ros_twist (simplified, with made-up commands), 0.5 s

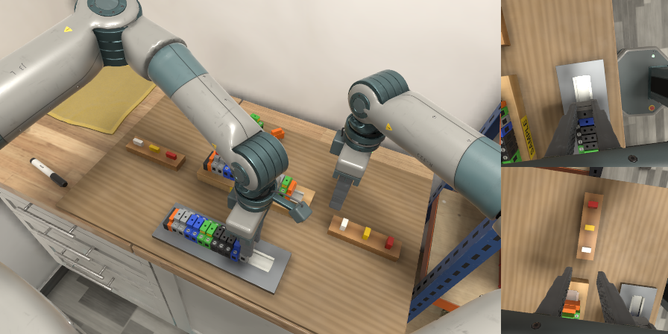R 600 -227 141, 0 0 -100, -100 -7 0, 44. L 432 -109 87, 0 1 -100, -100 -8 0, 25. Base. Camera 120 -258 748, 57 29 -77, 49 -87 4

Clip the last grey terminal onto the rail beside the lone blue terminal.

right_twist: {linear: {x: 0.000, y: 0.000, z: 0.000}, angular: {x: 0.00, y: 0.00, z: 0.00}}
right_gripper: {position: 0.044}
left_twist: {linear: {x: -0.002, y: 0.002, z: -0.025}, angular: {x: 0.00, y: 0.00, z: 0.00}}
left_gripper: {position: 0.000}
cmd_vel: {linear: {x: 0.000, y: 0.000}, angular: {z: 0.000}}
